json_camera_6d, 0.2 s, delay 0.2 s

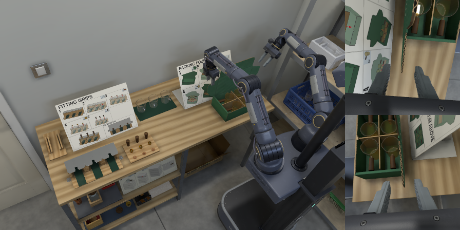R 608 -353 1921, -54 72 44, -48 -69 55, 40. L 237 -212 1773, 7 58 81, 48 69 -54, 40. Base. Camera 2323, 5 -64 -77
{"right": {"position": [0.608, -0.353, 1.921], "rotation": [-0.695, -0.089, -0.714, -0.476, -0.687, 0.549], "gripper": 0.040}, "left": {"position": [0.237, -0.212, 1.773], "rotation": [0.874, -0.428, 0.231, 0.481, 0.689, -0.542], "gripper": 0.040}, "base": [0.000, 0.000, 0.000]}

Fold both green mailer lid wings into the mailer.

{"right": {"position": [0.590, -0.330, 1.935], "rotation": [-0.695, -0.088, -0.713, -0.475, -0.688, 0.548], "gripper": 0.040}, "left": {"position": [0.239, -0.193, 1.799], "rotation": [0.874, -0.429, 0.231, 0.481, 0.690, -0.541], "gripper": 0.040}, "base": [0.000, 0.000, 0.000]}
